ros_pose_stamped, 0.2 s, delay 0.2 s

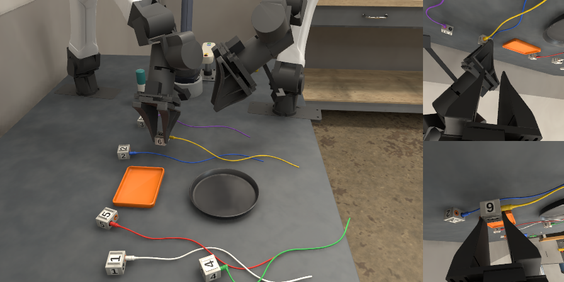R 312 29 39, 57 -1 -82, 1 100 0, 24. L 280 154 122, 30 -76 -58, 92 39 -3, 26. Camera 897 274 464, -80 -17 -57, -21 98 -1
right_pose: {position: {x: 0.3119, y: 0.0289, z: 0.0386}, orientation: {x: 0.006, y: 0.953, z: -0.004, w: 0.301}}
right_gripper: {position: 0.0245}
left_pose: {position: {x: 0.2801, y: 0.1538, z: 0.1225}, orientation: {x: 0.484, y: 0.744, z: -0.265, w: 0.377}}
left_gripper: {position: 0.0260}

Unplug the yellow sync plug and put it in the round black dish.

right_pose: {position: {x: 0.3160, y: 0.0269, z: 0.0689}, orientation: {x: -0.034, y: 0.952, z: 0.093, w: 0.289}}
right_gripper: {position: 0.0145}
left_pose: {position: {x: 0.2803, y: 0.1540, z: 0.1226}, orientation: {x: 0.484, y: 0.744, z: -0.265, w: 0.377}}
